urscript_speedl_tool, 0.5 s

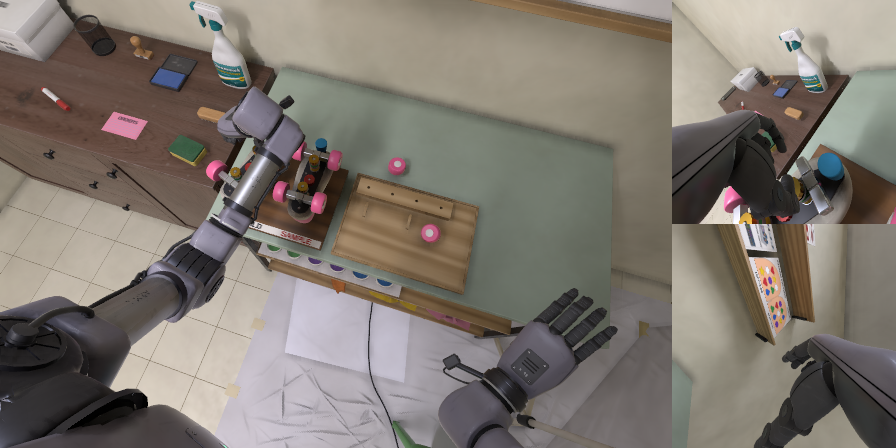R 369 570 44, 82 44 36, 18 -80 57, 96, tips 15 -12 123, 26 105 124, 5 106 125, -16 106 122, -40 102 103. L -210 690 491, 2 100 0, 75 -1 -66, 17, tips 15 -24 109, 23 -69 109, 5 -43 74, -11 -40 66, -27 -38 59. Base. Head 33 69. Camera 869, 0 93 36, 100 0 0

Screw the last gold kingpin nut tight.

speedl(in_tool([0.000, 0.000, 0.000, 0.00, 0.00, 0.00]), a=5) # right
rq_move(0) # right
set_thumb([0.000, 0.000, 0.000]) # right
set_index([0.000, 0.000, 0.000]) # right
set_middle([0.000, 0.000, 0.000]) # right
set_ring([0.000, 0.000, 0.000]) # right
set_little([0.000, 0.000, 0.000]) # right
speedl(in_tool([-0.001, 0.003, -0.001, 0.01, 0.00, -0.96]), a=5) # left
rq_move(211) # left
set_thumb([0.000, 0.000, 0.000]) # left
set_index([0.000, 0.000, 0.000]) # left
set_middle([0.000, 0.000, 0.000]) # left
set_ring([0.000, 0.000, 0.000]) # left
set_little([0.000, 0.000, 0.000]) # left
set_base([0.000, 0.000, 0.000])
set_head([0.00, 0.00])
